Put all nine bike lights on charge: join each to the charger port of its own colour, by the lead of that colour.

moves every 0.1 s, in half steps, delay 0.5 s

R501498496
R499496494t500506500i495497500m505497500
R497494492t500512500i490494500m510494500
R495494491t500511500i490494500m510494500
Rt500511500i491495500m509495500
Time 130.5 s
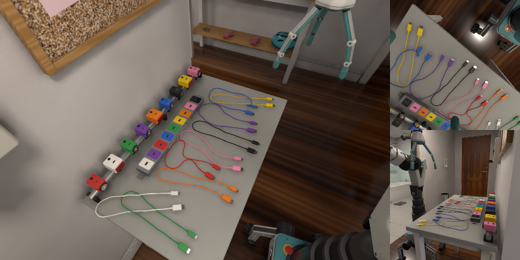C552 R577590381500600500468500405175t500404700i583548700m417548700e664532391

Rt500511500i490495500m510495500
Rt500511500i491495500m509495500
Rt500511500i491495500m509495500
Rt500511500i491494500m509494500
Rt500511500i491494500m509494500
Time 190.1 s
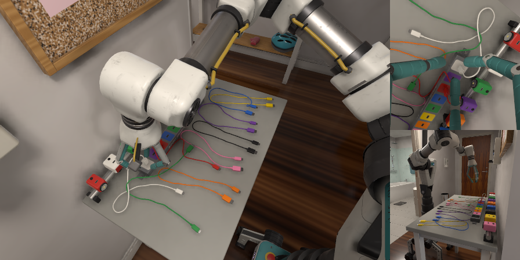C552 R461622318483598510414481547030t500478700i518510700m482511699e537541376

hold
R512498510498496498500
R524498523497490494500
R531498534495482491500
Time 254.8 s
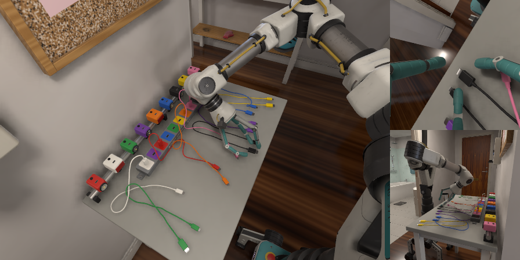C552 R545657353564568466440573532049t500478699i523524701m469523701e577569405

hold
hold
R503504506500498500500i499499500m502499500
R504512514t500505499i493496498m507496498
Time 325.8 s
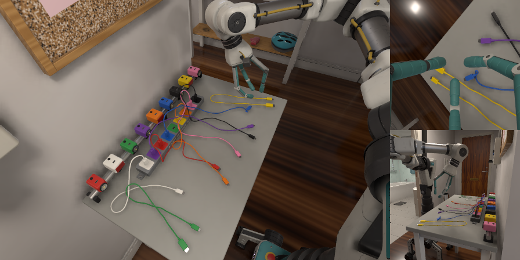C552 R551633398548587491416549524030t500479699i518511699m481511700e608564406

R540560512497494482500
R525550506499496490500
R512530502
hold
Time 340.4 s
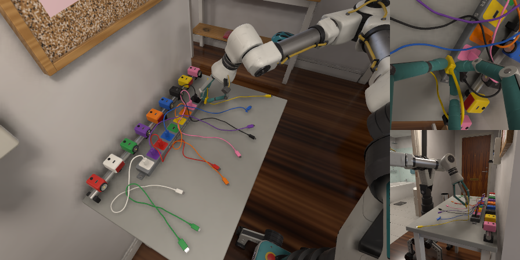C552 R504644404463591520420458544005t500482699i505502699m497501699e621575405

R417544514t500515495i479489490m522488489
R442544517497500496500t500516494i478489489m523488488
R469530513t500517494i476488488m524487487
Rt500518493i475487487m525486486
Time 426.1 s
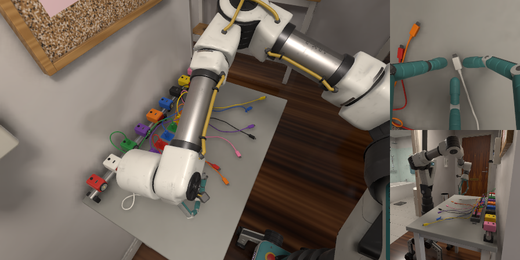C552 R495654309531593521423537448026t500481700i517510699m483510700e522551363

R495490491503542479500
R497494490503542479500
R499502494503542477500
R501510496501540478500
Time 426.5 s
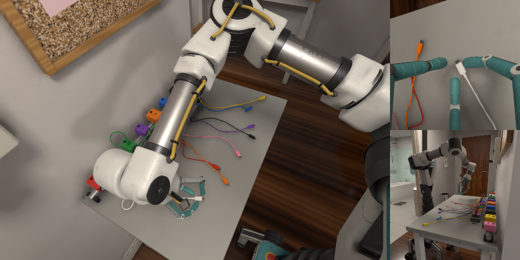C552 R495651307547587516418549471026t500481700i517510699m483510700e518553359

R502514498499538480500
R502514502497534482500
R502512502498528486500e502524512
R502512502499520490500
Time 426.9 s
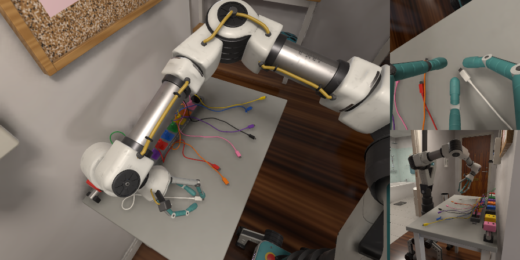C552 R495649305560580505420560492026t500481700i517510699m483510700e516556357

R502508500499512494500
hold
hold
hold
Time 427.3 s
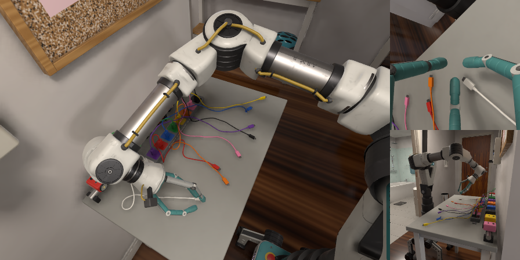C552 R496651304569572490429570510026t500481700i517510699m483510700e516562359

R499504504500498500500t500502500i498499500m502499500
R498510512500496500500t500504499i496497499m505497499
R497520523500492500500t500501500i499499500m502499500
R496530529500488500500
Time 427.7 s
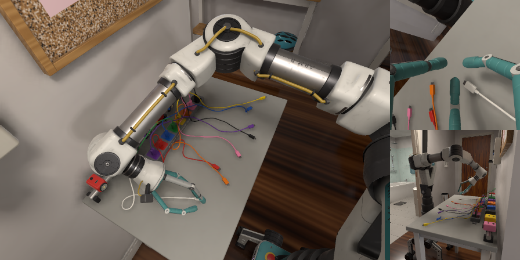C552 R496652304571568483434573516026t500481700i517510699m483510700e516564360

R496538529500488500500
R497544523500486500500
R498544514502486500500
R499542506502486502500e487528482
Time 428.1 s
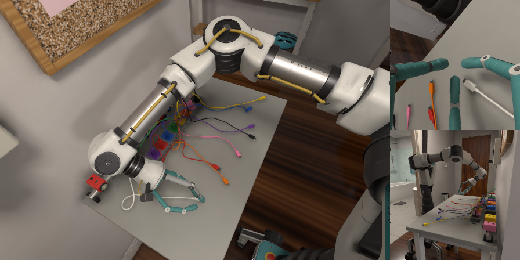C552 R496653306571568484433573515020t500484699i514508699m486508699e516565360

R500532500502490502500e489518483
R502522498500492502500e492512487
hold
hold
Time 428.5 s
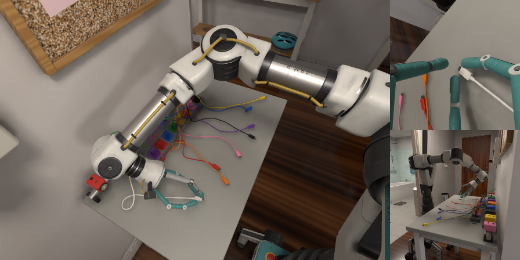C552 R495661311573568490433573509021t500482700i515508699m486508700e515571359

R502502498i500502501m499502500
Rt500503500i498501501m503501500
Rt500505500i496500501m504500501
R502502498t500505500i496500501
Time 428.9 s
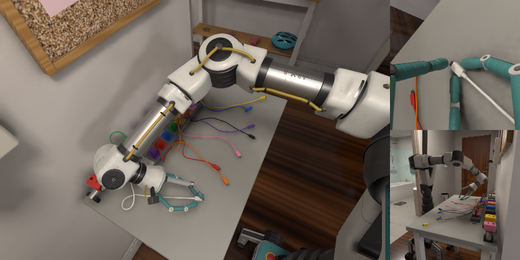C552 R495666312573568494432573506021t500482700i515508699m486507699e513573357

Rt500505500i495499500m504499500
Rt500505500i499502500m501502500
Rt500505500
Rt500505500
Rt500505500
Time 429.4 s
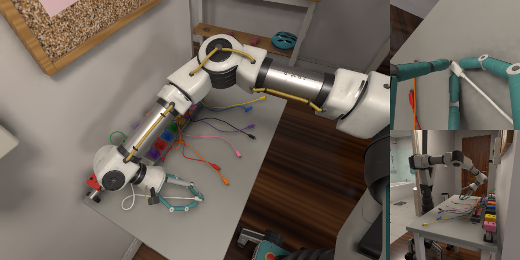C552 R495666312573569494432573505015t500486700i513505699m488505699e513573357

Rt500503498i494499498m506499498
Rt500506496i488496496m512495496
Rt500510495i483493493m517492493
Rt500508497
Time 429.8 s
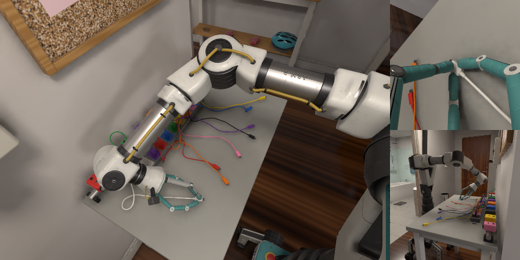C552 R495666312573569494432573505009t500492700i512504699m489504699e513573357

Rm516494494
Rt500506498i483494494m517494494
hold
R502500498
hold
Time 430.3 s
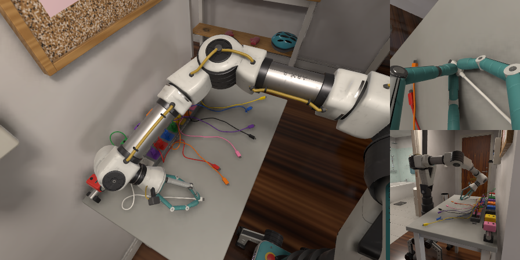C552 R495666312573569494432573505003t500498697i511503699m490503699e513573357

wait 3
R502496498
R500490498m518495493
R498482500
R494476501500500502500t500505498i482495493
R489474506501502506500
R485472508502504514500
R484472512503508522500t500504499
R484474514504510528500m518495493
R482476517505510534500e537448543
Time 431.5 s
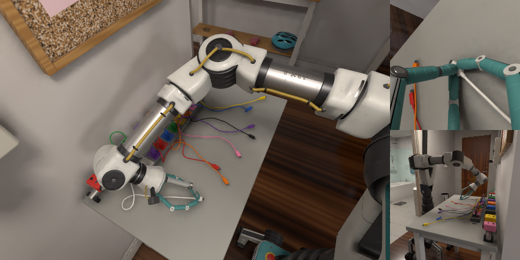C552 R495665312573569494432573506003t500498697i511503699m490503699e513572357

R478478517505512538500e541442543
R478478517508512539500i482495493
R478480517508514541500
R477480520508514543500
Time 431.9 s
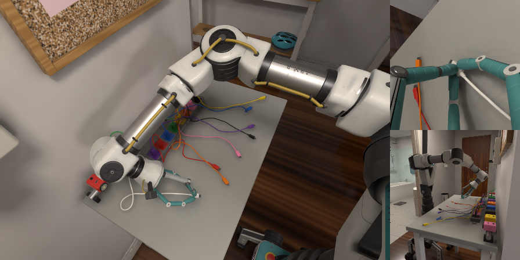C552 R492661314566575493426567508003t500498698i511503699m490503699e517566362

R477482520510514543500
R476484518510514543500i481496493m518496493
R476486516512514541500
R476488516512514541500t500503499e541458520
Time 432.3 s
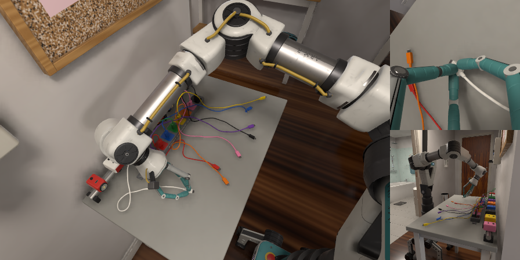C552 R487659317550586492415551515003t500498698i511503699m490503699e522558367

R474488518514514542500m519495493e536458513
R476490518514514542500e536462513
R476490516514514542500e529468508
R476492516516514540500
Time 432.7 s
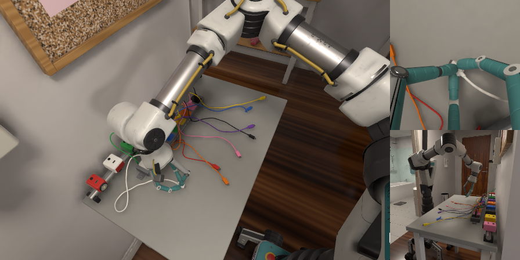C552 R482657321527596493407527524003t500498698i511504699m490504699e531550374

R476494516516512540500
R476496514518512538500e512506514
R478498513515512536500e507530521
R479498511515512532500e501538520
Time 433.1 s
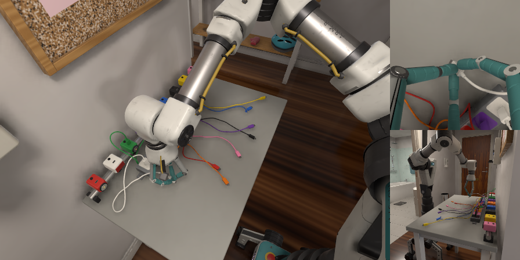C552 R475655325502600500406502533003t500498698i510504699m490504699e538542377

R481496511514510528500e498536516
R485496508514508524500m519496492e496532513
R487498506511506521500e496534513
hold
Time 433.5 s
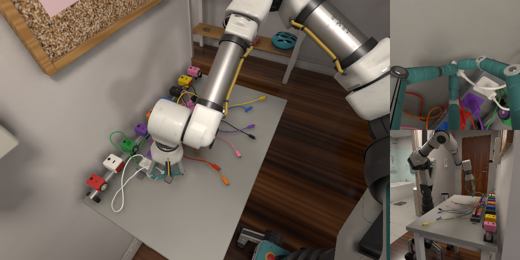C552 R470654328479597510411477539003t500498698i510504699m490504699e541538378

hold
hold
hold
R498506498505500507500e497520507
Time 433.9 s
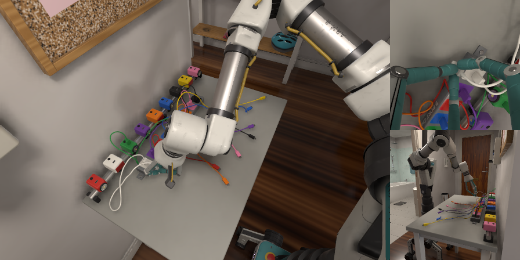C552 R465654331464591519419459542003t500498698i510504699m490504699e541544381

R496514501508500515500
R494524501513500522500e491572520
R492528503516500528500i480496492e489596522
R492532501516500528500m520496492e491610524
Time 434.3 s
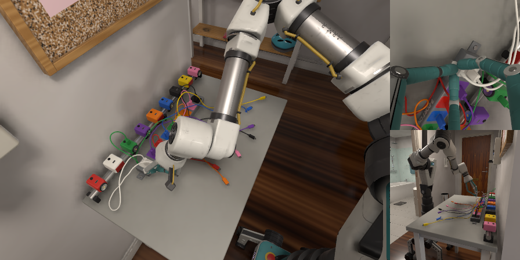C552 R464654332459588522422453542003t500498698i510504699m490504698e540547382

R492528501514500528500e494604517
R492524501511500521500e500586514
R492520503e506564513
R491512505503500506500
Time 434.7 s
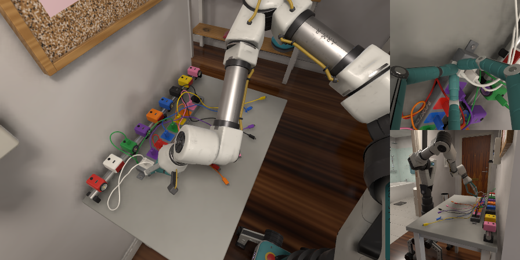C552 R462656333451583527427445539003t500498698i510504699m490504698e539551383

R490506503
Rt500502499
hold
hold
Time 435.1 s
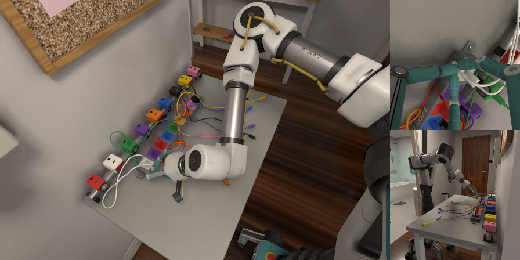C552 R460661334440573533436432535003t500498698i510504699m490504698e537569385

R496496501t500502500i485497495m515497495
R492492501t500501500i495499499m505499499
R490490503t500499500i501500500m500501500
R490490503i501501500m499501500
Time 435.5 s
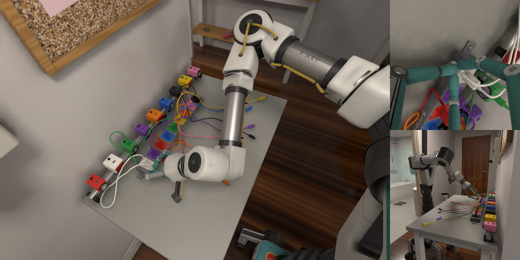C552 R459662335439572533437431534003t500498697i510504699m490504698e538574386

R488490504500500500500t500500499i501503500m499503500
R489490506497500496500t500500499i501503500m499502500
R485488506494502487500t500500499i503503500m497503500
R483488509489502479500
R481490509486500474500i501500500m499500500
R481492509484500472500t500499501i498500501m502500501e508462501
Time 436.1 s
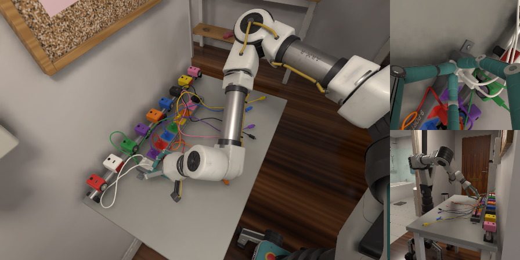C552 R458661335439572533436431534008t500494698i512503699m488504699e538573386

R483494509t500499501i496500501m504500501
Ri495499500m505499500
R494498503497500496500t500503499i495498500m505498500
Ri495497500m505497500
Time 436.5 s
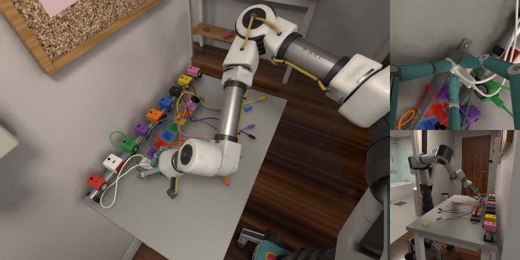C552 R457660335444577531432436537017t500488699i515507699m485507699e538570387

Ri495497500m504497500
Rt500504499i495497500m505497500
Ri499499499m501499499
Rt500511497i492495496m509496496
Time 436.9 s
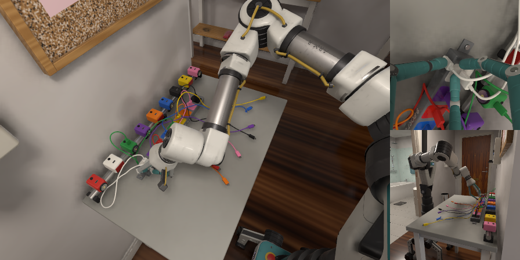C552 R455660336454585525425448541017t500481701i511506700m489506700e539565386

R498498500t500511496
Ri492497497
hold
hold
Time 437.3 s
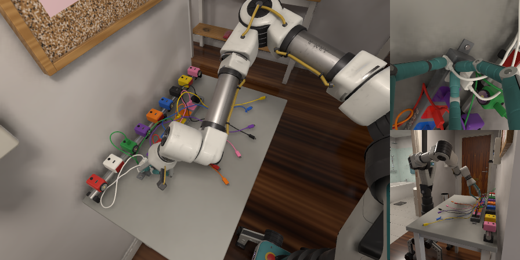C552 R455660336455586524424449541009t500480701i505503700m494503700e539565387

hold
Rt500509498
R498496500
hold
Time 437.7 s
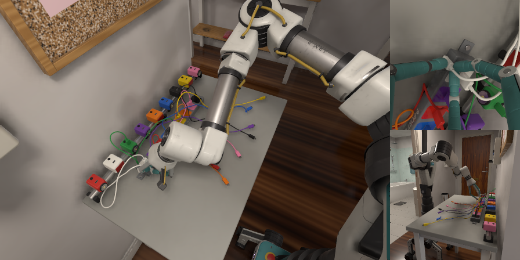C552 R455660336455586524424449541006t500482700i505501699m496501699e539565387

R500496500
R502492498
R503476495500500498500
R507454493497500496500m507497497
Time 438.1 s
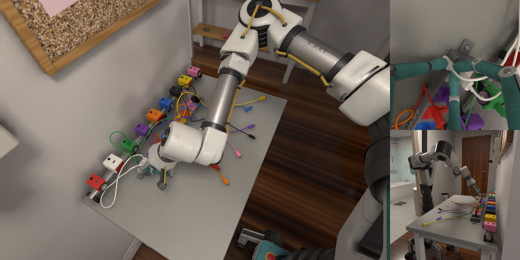C552 R455660336455586524424449541006t500482700i505501699m496501699e539565387

R505424491495500491500e514448498
R503402490494500487500t500508498i492495497m508495497e515430494
R490384489491500483500t500508498i490495496m509495496e514420486
R478378489491500481500t500509497i488494495m511494495e504422475
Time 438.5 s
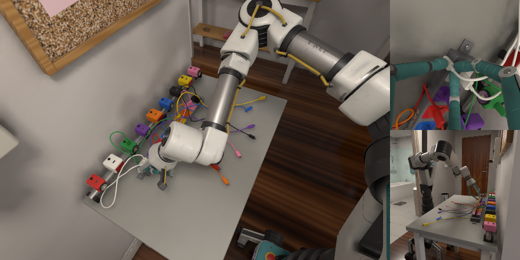C552 R456660336455586524424449541005t500482700i505501699m496502699e539565387

R452382493489502481500t500510496i487493494m513493494
R429400498489500481500t500511496i485492493m514492493
R404438510489500481500t500512496i484491493m516491493
R390476522489500481500t500513496i483490492m516490492
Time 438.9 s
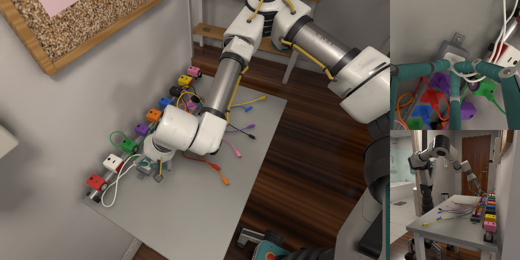C552 R456648335460589522422454542003t500486699i504502699m496502699e541557386

R391518530491500481500t500514495i481490491m518489491
R404544534492500485500t500515495i480489490m519489491e430548450
R431560526495500491500t500516494i479488489m520488490
R458558518t500517494i478488489m522487489
